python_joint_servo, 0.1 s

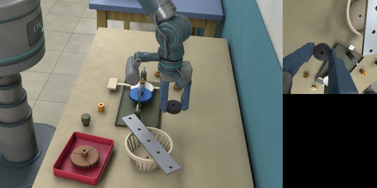R joints 26 68 65 0 46 -128, 661 -301 76, 1 -1 -100, -98 -22 -1, 44. Torso joints 256. Camera 656 -1173 771, -7 80 -60, 99 12 5
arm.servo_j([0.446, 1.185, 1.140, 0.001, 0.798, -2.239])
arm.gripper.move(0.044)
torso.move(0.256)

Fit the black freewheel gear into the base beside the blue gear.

arm.servo_j([0.452, 1.043, 1.344, 0.001, 0.746, -2.244])
arm.gripper.move(0.034)
